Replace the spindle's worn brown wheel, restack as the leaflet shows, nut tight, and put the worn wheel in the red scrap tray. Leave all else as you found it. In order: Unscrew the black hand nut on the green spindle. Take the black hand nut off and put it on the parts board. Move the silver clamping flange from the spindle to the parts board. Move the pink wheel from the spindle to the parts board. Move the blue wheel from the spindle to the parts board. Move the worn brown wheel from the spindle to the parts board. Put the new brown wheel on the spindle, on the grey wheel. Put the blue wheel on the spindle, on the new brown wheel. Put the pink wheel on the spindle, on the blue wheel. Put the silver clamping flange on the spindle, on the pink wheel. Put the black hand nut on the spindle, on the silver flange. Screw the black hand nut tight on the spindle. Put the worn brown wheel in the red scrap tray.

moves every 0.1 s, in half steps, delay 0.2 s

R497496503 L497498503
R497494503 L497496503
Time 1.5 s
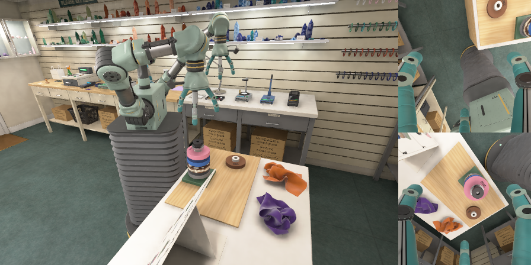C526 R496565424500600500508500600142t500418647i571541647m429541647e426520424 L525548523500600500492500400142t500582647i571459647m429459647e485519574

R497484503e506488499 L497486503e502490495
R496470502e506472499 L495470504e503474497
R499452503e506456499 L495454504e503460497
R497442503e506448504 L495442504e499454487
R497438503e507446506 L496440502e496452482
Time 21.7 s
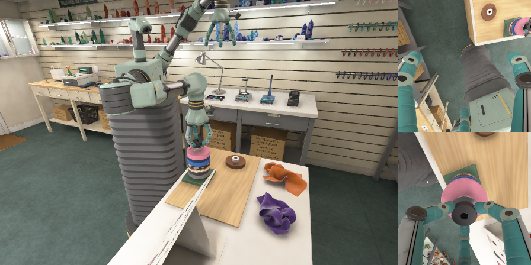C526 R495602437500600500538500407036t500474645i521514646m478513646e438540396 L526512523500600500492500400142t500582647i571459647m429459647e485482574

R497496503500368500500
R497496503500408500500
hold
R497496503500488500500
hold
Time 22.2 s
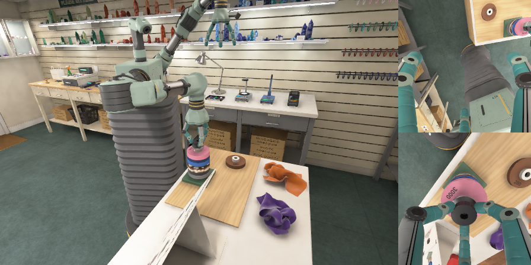C526 R495601437500600500599500486036t500474646i521514645m477513646e438538397 L525512523500600500492500400142t500582647i571459647m429459647e485482574

hold
R497496503500506500500t500511496i486490493m515492493
R497496503500518500500t500504499i495497498m505497498
R497496503500558500500t500499500i501500500m499500500e503496501
R497496503500600500500t500498500i502501500m498501500
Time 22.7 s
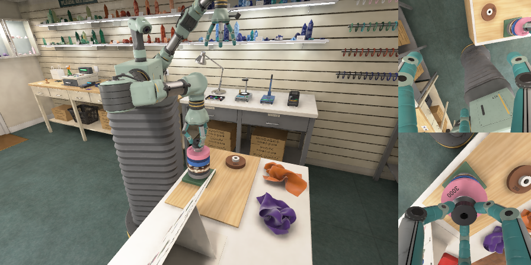C526 R495601437500600500599500487036t500474646i521514645m478513646e438538397 L526512523500600500492500400142t500582647i571459647m429459647e485482574

R497496503500628500500t500497500i502502500m497501500
R497496503500636500500t500497500i502502500
R496498502500640500500t500499500
R496498502500640500500
R496498502500640500500i501500500m499501500e503502501
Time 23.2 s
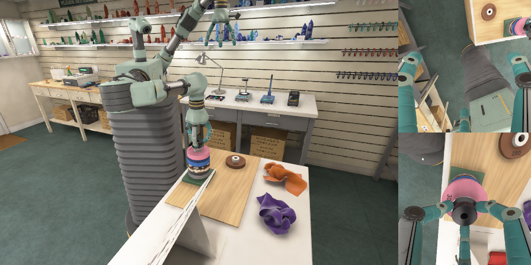C526 R495601437500600500556500417044t500470646i524516646m474515646e438540396 L525512523500600500492500400142t500582647i571459647m429459647e485482574

R499496503500638500500t500499500i502500500
R499496503499640498500t500498500i503500500m498501500
R497496503500640500500
R497498503500640500500i502500501
R496496502500638500500t500499501
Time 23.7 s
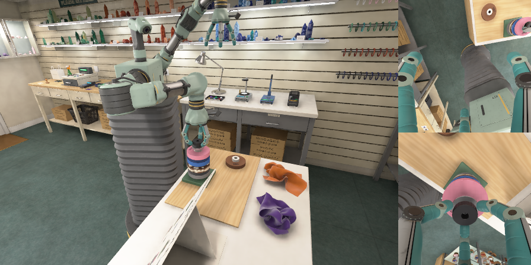C526 R495601437500600501461500408046t500469646i526516646m473516646e438541396 L525512523500600500492500400142t500582647i571459647m429459647e485482574

R498496501498638501500
R499496503498640501500e507502501
R499498503500640500500
R497498503500640500500
R497496503500640500500
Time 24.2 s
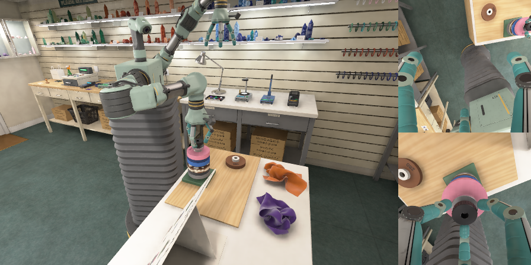C526 R495601437500600500400500493049t500467647i528516647m472516646e438543396 L525512523500600500492500400142t500582647i571459647m429459647e485482574

R497496503500640500500
R499496503500638500500e505498502
R497498503500638500500
R497498503498638501500
R497498503498640501500
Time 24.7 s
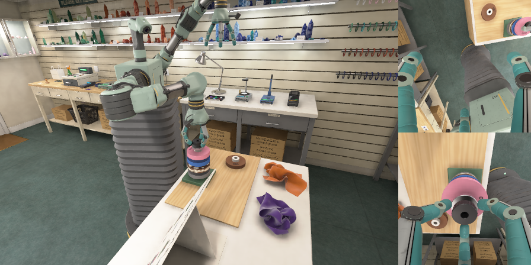C526 R495601437500600500458500591049t500467647i528516647m472516646e438544396 L525512523500600500492500400142t500582647i571459647m429459647e485482574

R499496503500640500500
R498496501500640500500
R498496501500640500500
R496498502500632500500
R497498503500590500500
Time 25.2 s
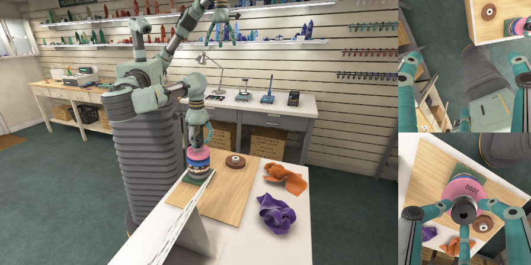C526 R495601437500600500553500585049t500467647i528516647m472516646e438545396 L526512523500600500492500400142t500582647i571459647m429459647e485482574

R497498503500544500500
hold
hold
hold
R499496503500498500500t500505500i496498500m503499501
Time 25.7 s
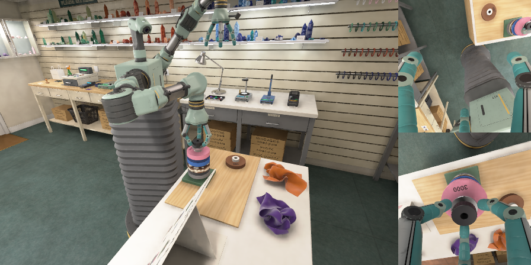C526 R495601437500600500593500538049t500467647i528516647m472516646e439547396 L525512523500600500492500400142t500582647i571459647m429459647e485482574

R499496503500496500500t500511500i491495500m509495501
R497496503500492500500t500506499i493496498m505497499
R496496502499482498500t500501500i497498500m502499500e501494502
R499496503499444498500t500506498i495497498m506497498
R499496503500402500500t500513496i487492495m515492495
R499496503500372500500t500516494i483489492m518490492
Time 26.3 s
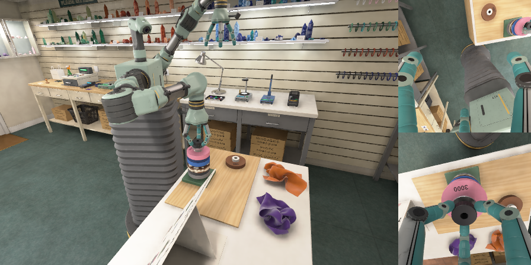C526 R495601437500600500589500545039t500472647i523514647m475514647e438546396 L525512523500600500492500400142t500582647i571459647m429459647e485482574

R499496503500364500500t500516494i483489492m518490492
R499496503500362500500t500517493i481488490m520489490e500490500
R499496503500360500500t500519492i479487489m522488489
R499496503500360500500i478487488m522488488
R497496503499360498500
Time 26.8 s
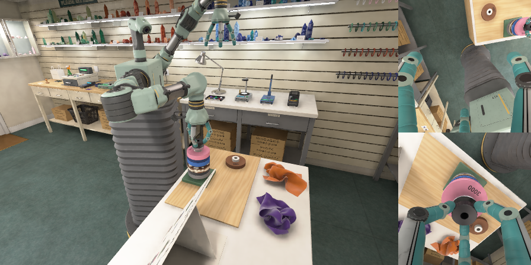C526 R495601437500600500522500598036t500474647i522513647m477513647e438545396 L525512523500600500492500400142t500582647i571459647m429459647e485482574

R497496503499362498500
R497496503500360500500e503490503
R497496503500360500500
R499496503500360500500
R497496503500362500500
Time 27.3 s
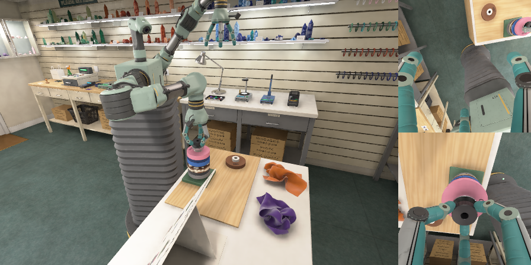C526 R495601437500600500416500554035t500474647i522513646m478513646e438543396 L525512523500600500492500400142t500582647i571459647m429459647e485482574

R497496503500362500500
R497496503500360500500e503486503
R497496503500360500500
R497496503500360500500
R497496503500362500500
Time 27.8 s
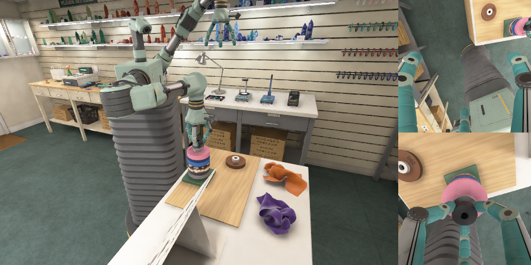C526 R495601437500600500413500450035t500475647i522513646m478513646e438541396 L525512523500600500492500400142t500582647i571459647m429459647e485482574

R497496503500362500500
R497496503500362500500
R497496503500360500500
R497496503500360500500
R499496503500360500500e503486503
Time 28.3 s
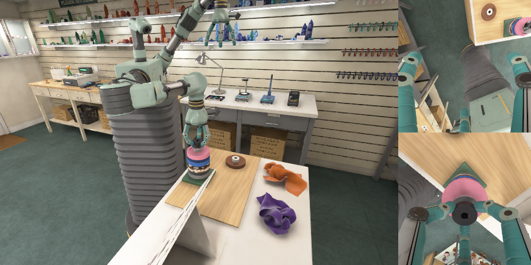C526 R495601437500600500494500400035t500475647i522513646m478513646e438540396 L526512523500600500492500400142t500582647i571459647m429459647e485482574

R499496503500360500500
R499496503500360500500
R499496503500370500500
R499496503500410500500
R499496503500456500500i479485488m523488489
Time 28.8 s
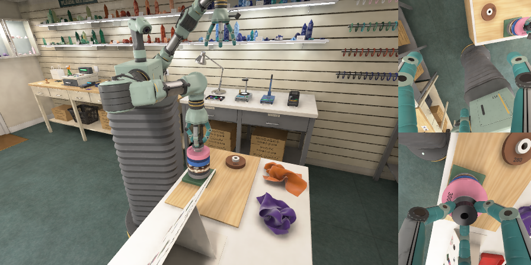C526 R495601437500600500586500450035t500475647i522513646m477513646e438538397 L525512523500600500492500400142t500582647i571459647m429459647e485482574

hold
hold
hold
R497496503500506500500t500510496i488493495m512494495
R497496503500518500500t500501500i499500500m500500501
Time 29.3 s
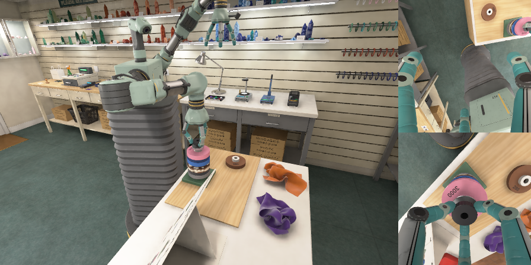C526 R495601437500600500599500487035t500475647i522513646m478513646e438538397 L525512523500600500492500400142t500582647i571459647m429459647e485482574

R497496503500556500500t500498500i501501500m499501500
R497496503500598500500t500497500i502501500m498501500
R497498503500628500500t500497499i503502499m497501499e505502502
R499498503500638500500t500495500i504503500m495502500
R498496501500640500500t500496500m495502500
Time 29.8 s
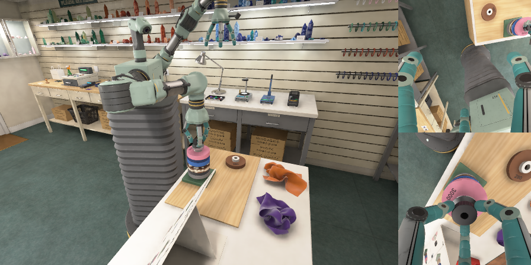C526 R495601437500600500591501458040t500472647i524514647m476515647e438539397 L525512523500600500492500400142t500582647i571459647m429459647e485482574

R496496502498640501500m498501500
R496498502498640501500
R497498503500638500500
R497496503499638498500
R497496503499640498500e503502501
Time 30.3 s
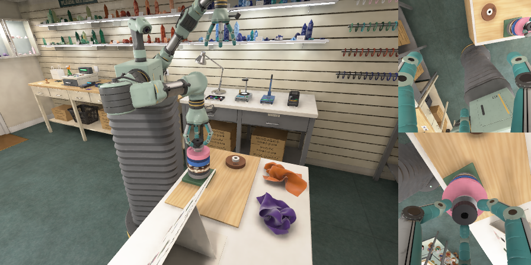C526 R495601437499600500504500400049t500467647i528516647m471517647e438540396 L525512523500600500492500400142t500582647i571459647m429459647e485482574

R499496503500640500500
R499496503500640500500
R498498501500640500500
R496498502500640500500
R497498503500638500500
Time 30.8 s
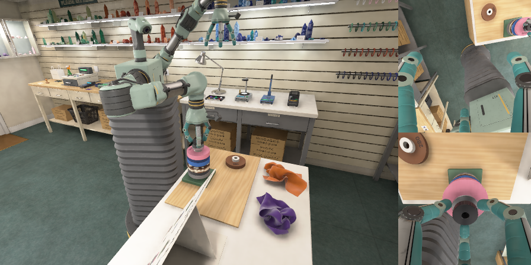C526 R495601437500600500413500452049t500467647i528516647m471517647e438542396 L525512523500600500492500400142t500582647i571459647m429459647e485482574

R497496503500638500500e505500502
R497496503500638500500
R499496503500640500500
R499498503500640500500
R499498503498640501500
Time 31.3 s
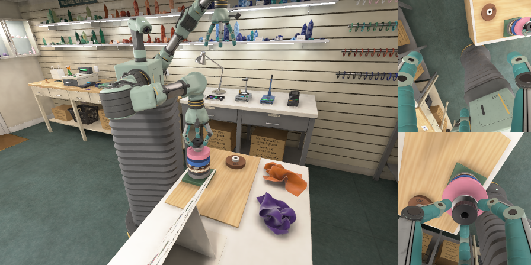C526 R495601437500600500417500556049t500467647i528516647m471517647e438543396 L525512523500600500492500400142t500582647i571459647m429459647e485482574

R496498502500640500500
R497496503500638500500
R497496503500638500500e502504499
R497496503500638500500
R499498503500640500500
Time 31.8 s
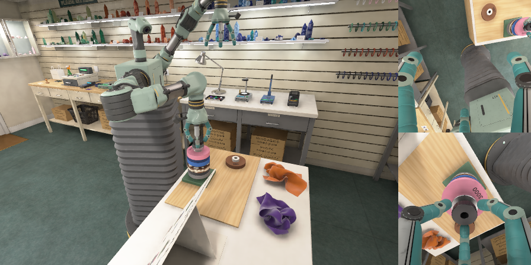C526 R495601437500600500523500597049t500467647i528516647m471517647e438545396 L526512523500600500492500400142t500582647i571459647m429459647e485482574

R499498503500632500500
R498496501500592500500
R496496502
hold
hold
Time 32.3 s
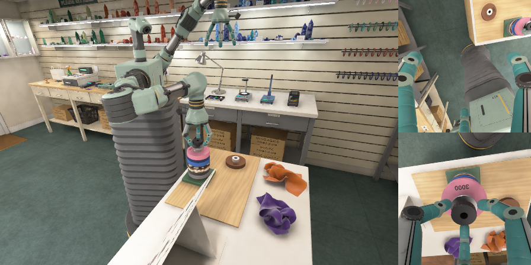C526 R495601437500600500591500542049t500467647i528516647m471517647e439546396 L525512523500600500492500400142t500582647i571459647m429459647e485482574

R497498503500500500500
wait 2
R499496503500498500500t500505500i496497500m504498500
R499496503500496500500t500509500i493496500m507496500
R499496503500494500500t500506498i493496498m507496498
R497496503500484500500t500503500i497498500m502499500
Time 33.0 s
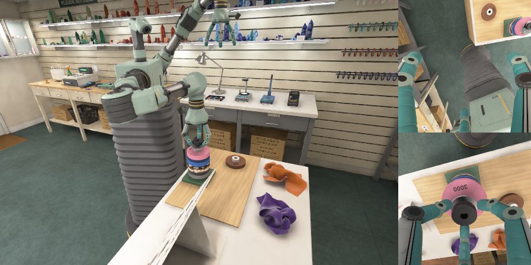C526 R495601437500600500593500538046t500469647i526515647m473516647e438547396 L525512523500600500492500400142t500582647i571459647m429459647e485482574

R499496503500444500500t500504499i496498499m504498499e500490500
R499496503500400500500t500511497i489493496m512494496
R499496503499372498500t500517493i481488490m520489490
R499496503499364498500t500519492i478486488m522488489
R499496503500362500500
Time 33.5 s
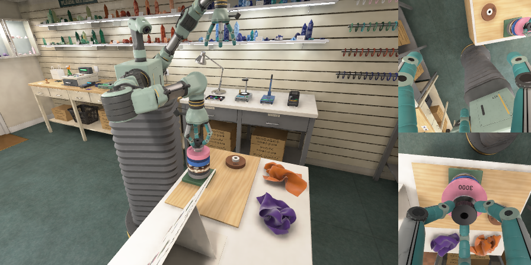C526 R495601437499600500569500572037t500473647i522514647m477513646e438545396 L525512523500600500492500400142t500582647i571459647m429459647e485482574

R499496503500360500500i479487489
R499496503500360500500e500492500
R499496503499360498500
R499496503500360500500
R499496503500360500500
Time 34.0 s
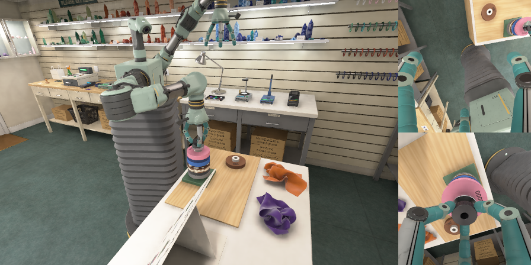C526 R495601437500600500468500595035t500474646i522513646m478513646e438544396 L525512523500600500492500400142t500582647i571459647m429459647e485482574

R499496503500362500500e503490503
R497496503500362500500
R497496503500360500500
R497496503500360500500
R498496505500360500500
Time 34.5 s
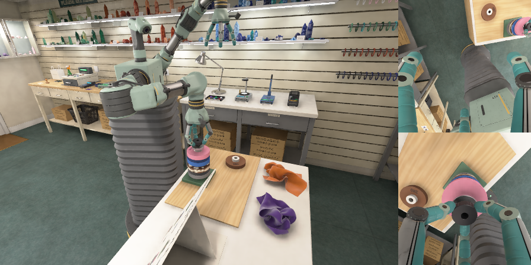C526 R495601437500600500401500514035t500474646i522513646m478513646e438542396 L525512523500600500492500400142t500582647i571459647m429459647e485482574

R498496505500362500500e503492501
R497496503500362500500
R497496503500362500500
R497496503500360500500i479485489
R497496503500360500500e503490503
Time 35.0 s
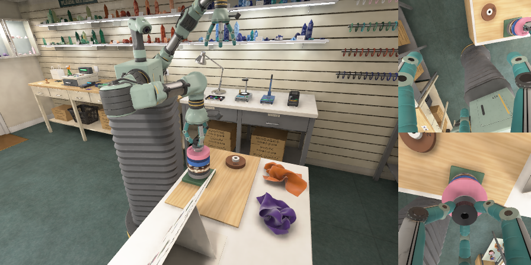C526 R495601437500600500451500413035t500475646i522514646m478513646e438541396 L525512523500600500492500400142t500582647i571459647m429459647e485482574

R497496503500360500500
R497496503500360500500
R499496503500360500500
R499496503501362502500e503488501
R499496503500362500500
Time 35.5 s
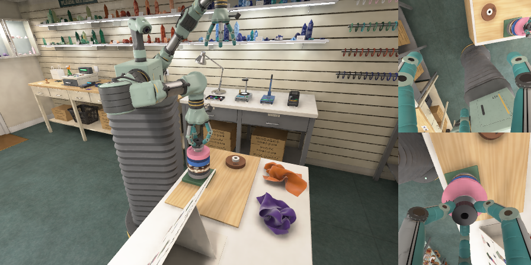C526 R495601437500600500556500417035t500475646i522513646m478513646e438540396 L525512523500600500492500400142t500582647i571459647m429459647e485482574

R497496503500370500500
R497496503500408500500
hold
hold
hold
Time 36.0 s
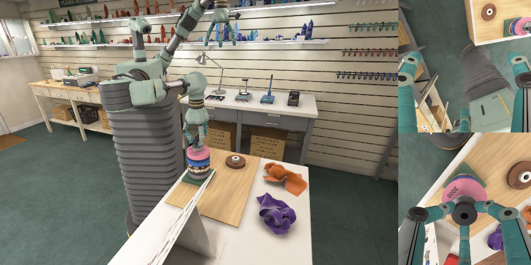C526 R495601437500600500599500484035t500474646i522513646m478513646e438538397 L525512523500600500492500400142t500582647i571459647m429459647e485482574

hold
R499496503500504500500t500509497i489492495m511494496
R499496503500516500500t500499500i499500500m501500500
R497496503500556500500t500499500i501501500m499501500
R497496503498598501500t500498500i502502500m498501500
R497498503498626501500t500497500i503502500m497501500e504502500
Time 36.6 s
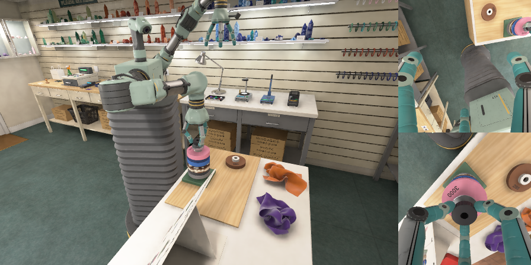C526 R495600437500600500598501480038t500473647i523513647m477514647e438538397 L525512523500600500492500400142t500582647i571459647m429459647e485482574

R499498503500634500500t500495500i504503500m496502500
R499498503499636498500i504502500m496502500
R496498502499638498500m498501500
R496498502500638500500m499500500
R496498502500638500500
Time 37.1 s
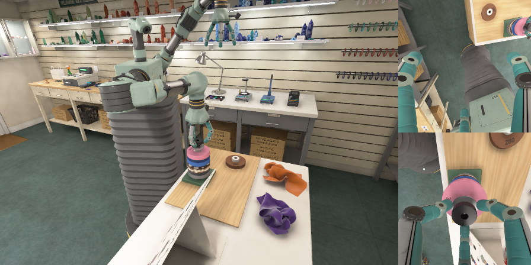C526 R495601437500600500547501412048t500468647i527516647m473516647e438539396 L526512523500600500492500400142t500582647i571459647m429459647e485482574

R497498503500636500500e505500502
R497498503500636500500
R499496503500636500500
R498498501500636500500
R498498501500636500500
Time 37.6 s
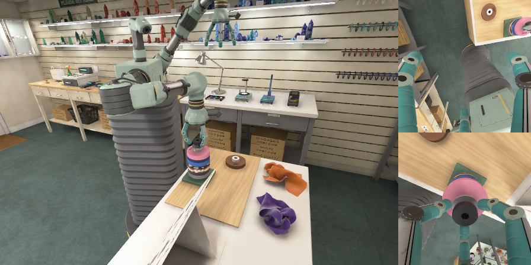C526 R495601437500600501436500423050t500467647i528517647m472516647e438541396 L525512523500600500492500400142t500582647i571459647m429459647e485482574

R497498503500636500500
R497496503500638500500
R497496503498630501500e504500500
R499498503498588501500
R499498503500542500500
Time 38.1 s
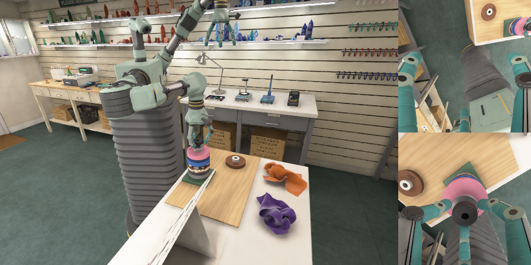C526 R495601437500600501400500510050t500467647i528517647m472516647e438543396 L525512523500600500492500400142t500582647i571459647m429459647e485482574

R497498503500512500500
R497496503
hold
Rt500505500i496498500m504498500
R499496503500498500500t500506500i496497500
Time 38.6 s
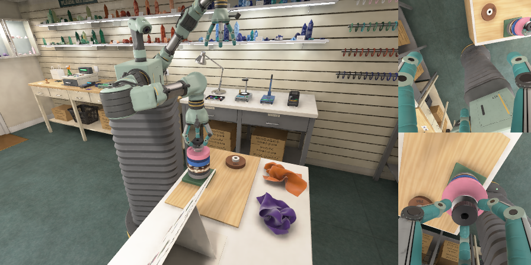C526 R495601437500600500412500548050t500467647i528517647m472516647e438543396 L525512523500600500492500400142t500582647i571459647m429459647e485482574

R499498503500496500500t500506500i496497500m505497500
R498498501500492500500t500505500i495497500m505497500
R496498502500484500500t500503499i497498499m503498499
R496496502500446500500t500506497i493496497m506496497
R497496503500404500500t500508497i491494496m509495496
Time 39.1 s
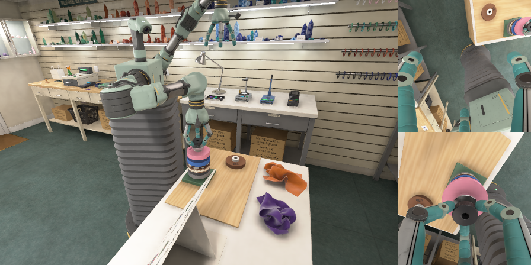C526 R495601437500600500410500543039t500473647i524515647m476513647e438543396 L525512523500600500492500400142t500582647i571459647m429459647e485482574

R497496503500374500500t500508497m509496496
R497496503499366498500i492493496m510496496
R497496503499364498500t500509497i491492496m511496496e501488502
R497496503500364500500t500510496i489491495m512495495
R499494503500362500500m513494495
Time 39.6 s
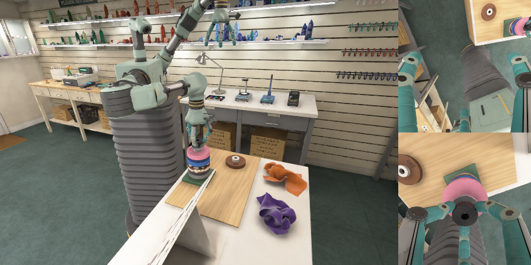C526 R495601437500600500406500466037t500474646i523514646m477513646e438542396 L526512523500600500492500400142t500582647i571459647m429459647e485482574

R499496503500362500500i488491495m512494495
R499496503500364500500
R499494503500364500500
R499494503500364500500
R499494503500362500500e500490500
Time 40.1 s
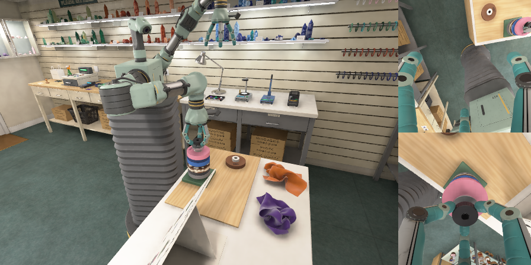C526 R495601437500600500485500401036t500474646i523514646m477513646e438541396 L525512523500600500492500400142t500582647i571459647m429459647e485482574

R499492503500362500500
R499492503500364500500
R499490503500364500500
R499490503500372500500e501484502
R500490504500410500500
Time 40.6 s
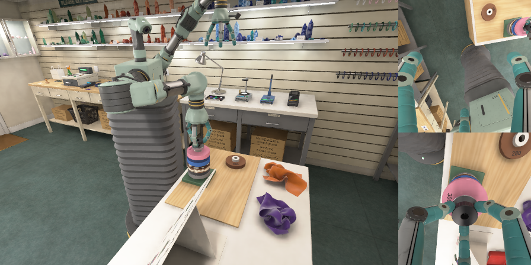C526 R495601437500600500580500440036t500474646i523514646m477512646e438539396 L526512523500600500492500400142t500582647i571459647m429459647e485482574

hold
hold
R496498502t500507497i493494496m508497497
R496498502500500500500
R496496502500502500500
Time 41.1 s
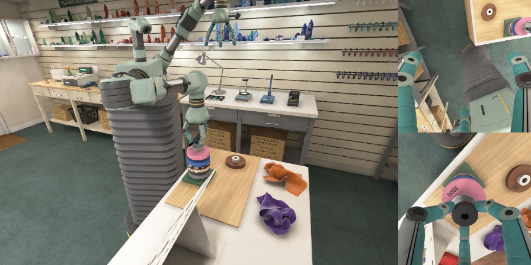C526 R495600437500600500599500487037t500474646i523513646m478513646e438537397 L526512524500600500492500400142t500582647i571459647m429459647e485482574

R496492502500508500500t500507498m507496497
R497484503500516500500t500508498i490493496m508495497
R497476503500524500500t500509497i488492495m510494496
R496470502500528500500t500510496i487492494m511493495
R490468493500530500500t500507498i491494497m507495498
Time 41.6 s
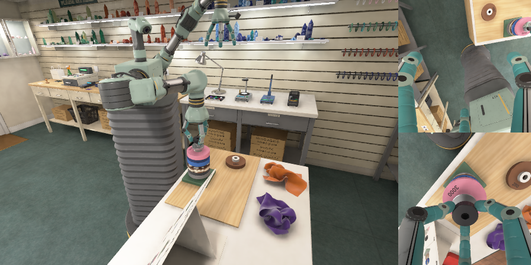C526 R495599437500600500598500480037t500474646i524513646m478514646e438537397 L525512523500600500492500400142t500582647i571459647m429459647e485482574

R485468485500530500500
R477476473500532500500m506496498
R470484463500534500500
R466494458500536500500
R465500456498536501500
